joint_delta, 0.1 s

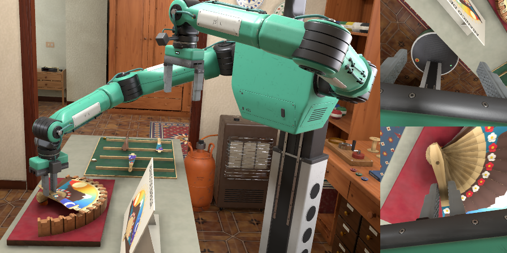R joints 66 34 -78 54 -105 77 101, 727 -359 85, 0 -2 -100, -99 -14 0, 15. L joints 106 17 -86 99 107 -97 84, 498 -8 460, 0 0 -100, 0 -100 0, 110. Torso joints 752. Base. Camera 1213 806 672, -65 -70 -27, -74 66 7

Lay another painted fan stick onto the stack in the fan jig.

R497500500500500498499485 L500500500500500500499500 B500500500
